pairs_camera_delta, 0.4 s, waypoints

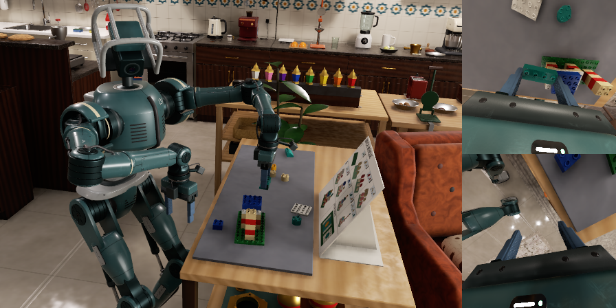R -164 193 1381, -3 92 39, 84 23 -48, 75. L 119 91 1501, -4 92 39, -23 37 -90, 62. Base. Camera 811, 3 -92 -39

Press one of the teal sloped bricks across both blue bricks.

R: position x=+0 y=+0 z=+0 rotation rx=-0.1 ry=-0.1 rz=+0.0 | L: position x=-12 y=-6 z=-18 rotation rx=-0.7 ry=+19.9 rz=+8.5 grip=-10 | base forward=+0 left=+0 turn_left=+0.0
